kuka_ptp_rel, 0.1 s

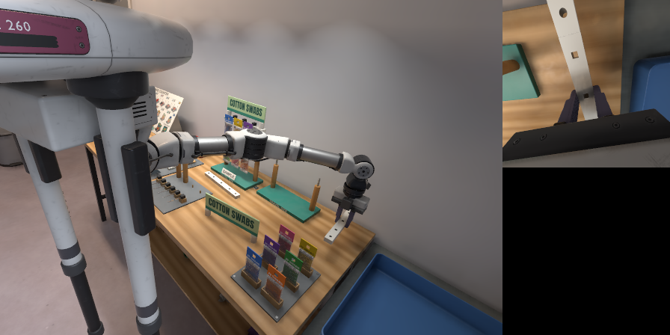R joints 23 86 92 52 92 87 116, 679 -511 864, -1 1 -100, -20 -98 0, 27. Torso joints 658. Base. Camera -124 -494 1404, 81 37 -45, 46 -88 10

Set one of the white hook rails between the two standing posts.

PTP_REL {A1 -1.75, A2 1.31, A3 -1.23, A4 2.16, A5 -0.58, A6 1.80, A7 -3.89}
GRIP(0.0)
